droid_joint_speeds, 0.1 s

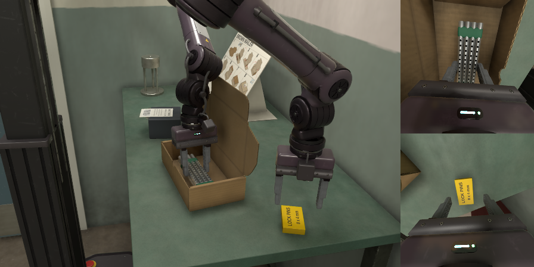R joints 52 32 -87 54 -56 -15 33, 499 -263 62, 0 0 -100, 96 -29 0, 77. L joints 48 5 -111 72 -44 -30 72, 299 -54 29, 3 -12 -99, -98 -22 0, 47. Torso joints 938. Base. Camera 203 -883 532, 12 90 -43, 99 -13 1

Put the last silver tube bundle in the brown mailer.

[0.00, 0.00, 0.00, 0.00, 0.00, 0.00, 0.00, 0.30, 0.00, 0.00, 0.00, 0.00, 0.00, 0.00, 0.00, 0.44, 0.000, 0.000, 0.000, 0.00]
